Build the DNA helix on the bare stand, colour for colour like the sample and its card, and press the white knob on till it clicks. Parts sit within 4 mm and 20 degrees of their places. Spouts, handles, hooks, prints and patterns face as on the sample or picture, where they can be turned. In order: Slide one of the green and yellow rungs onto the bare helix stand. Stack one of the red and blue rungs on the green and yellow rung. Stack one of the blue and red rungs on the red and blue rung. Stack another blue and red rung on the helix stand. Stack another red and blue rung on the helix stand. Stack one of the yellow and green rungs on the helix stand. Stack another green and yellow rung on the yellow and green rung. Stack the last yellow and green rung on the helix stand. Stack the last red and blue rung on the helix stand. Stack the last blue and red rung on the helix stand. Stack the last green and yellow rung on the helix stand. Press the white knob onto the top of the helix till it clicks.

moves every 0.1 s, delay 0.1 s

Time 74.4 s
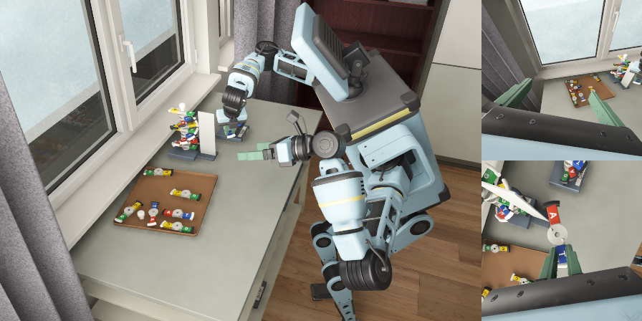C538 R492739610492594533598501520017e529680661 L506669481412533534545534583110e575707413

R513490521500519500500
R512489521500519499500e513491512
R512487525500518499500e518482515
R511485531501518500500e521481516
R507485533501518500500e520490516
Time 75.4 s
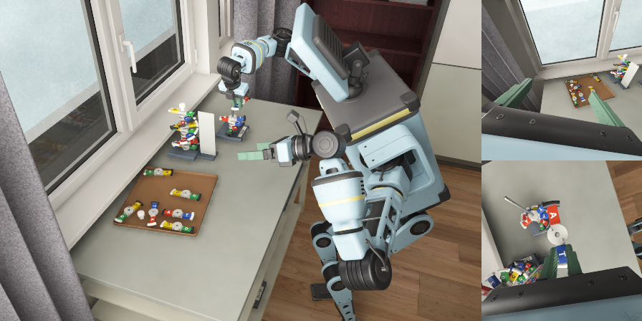C538 R499726639516594529587500451017e546673677 L506669481412533534545534583110e575707413

R492496526501518500500e504500503
R492498525500517500500e504497502
R493500522500516500500e504485498
R494500518500514500500e503477494
R496500513501510500500e502479493
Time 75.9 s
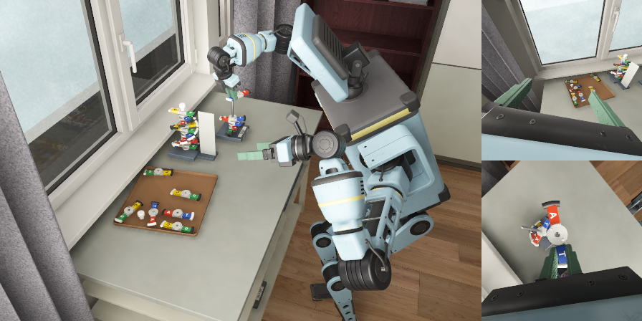C538 R495724653526594522566499425017e548669678 L506669481412533534545534583110e575707413

R498501509501506501500e501486495
hold
R499500501500501500500
hold
hold
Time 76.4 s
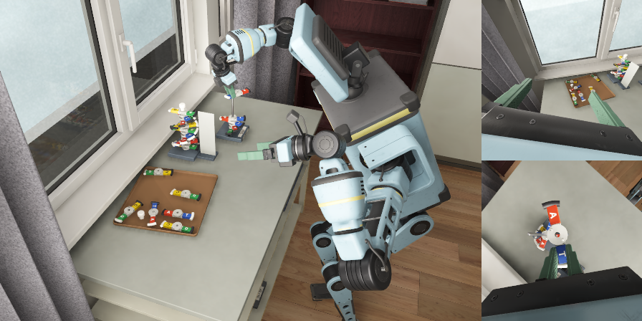C538 R493725657527594520558500418017e549662676 L506669481412533534545534583110e575707413

hold
R499500505
R497501510e501508504
R495502517e502512506
R493502523500499500500e500512505
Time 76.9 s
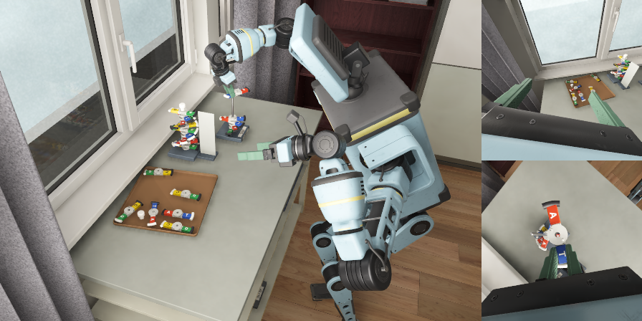C538 R492725659527594520558500418017e549664676 L506669481412533534545534583110e575707413

R491502525e500512504
R492502524
R494502519
R496501513
R498503506e500507502
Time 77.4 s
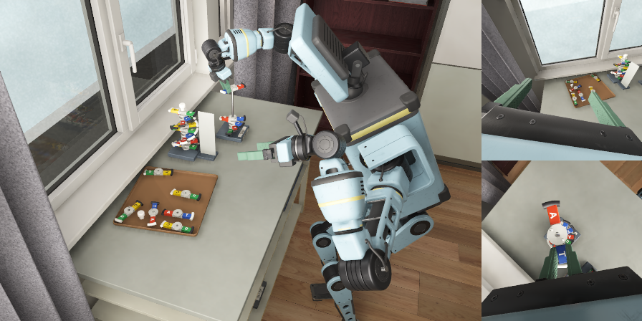C538 R488726671527594519558500419017e548669678 L506669481412533534545534583110e575707413

R499505501e501510503
R500507500e499505501
R500509500
R500516499
R500524500
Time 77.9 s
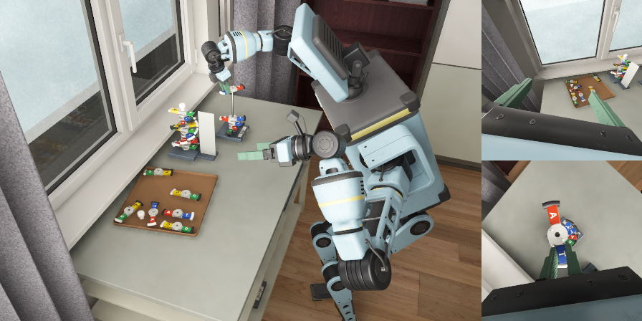C538 R487729673527594520558500419017e548672678 L506669481412533534545534583110e575707413

R500531500
R500535500
R500537500
R500536500
R500534500
